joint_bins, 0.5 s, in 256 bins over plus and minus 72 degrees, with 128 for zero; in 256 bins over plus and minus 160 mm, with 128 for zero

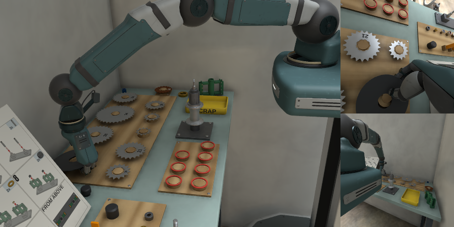R joints -27 72 51 57 -114, 656 265 20, 47 -38 -80, -62 51 -60, 10, tips 15 31 125, 24 58 126, 7 53 125. Torso joints 630. Base. Camera 225 951 533, 22 -87 -44, -97 -22 -5

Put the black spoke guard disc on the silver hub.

129 123 129 132 128 0 128 130 127 128 127 128 127 126 128 128 128 128 128
